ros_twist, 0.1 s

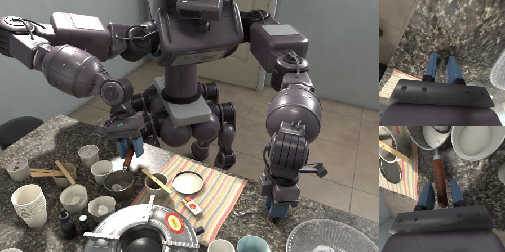R 660 -334 40, 42 6 -91, -45 -85 -26, 36. L 940 -37 17, 1 0 -100, 97 -22 1, 24. Camera 1364 -397 631, -77 25 -59, 31 95 0

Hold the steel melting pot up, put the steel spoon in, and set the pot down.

right_twist: {linear: {x: 0.001, y: 0.004, z: -0.013}, angular: {x: 0.00, y: 0.00, z: 0.00}}
right_gripper: {position: 0.036}
left_twist: {linear: {x: 0.003, y: 0.007, z: -0.011}, angular: {x: 0.00, y: 0.00, z: 0.00}}
left_gripper: {position: 0.024}
